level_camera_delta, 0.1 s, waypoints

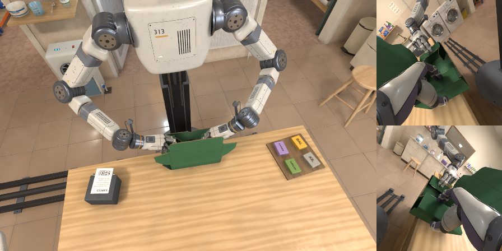R -137 890 489, 39 92 5, 91 -39 14, 58, tips 15 13 125, 24 85 125, 6 86 124, -10 41 61, -21 40 55. L 90 898 524, -17 99 -2, 97 17 15, 50, tips 15 -11 125, 24 -76 126, 7 -78 125, -10 -41 66, -21 -39 60. Base. Camera 1762, -3 82 56, 100 4 0

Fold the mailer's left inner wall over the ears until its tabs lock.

R498508500500499503496t500500500i500497500m500495500r500500501l500500502 L504514500502500487492t501493499i500503500m500503500r500500500l499500499 B500500500
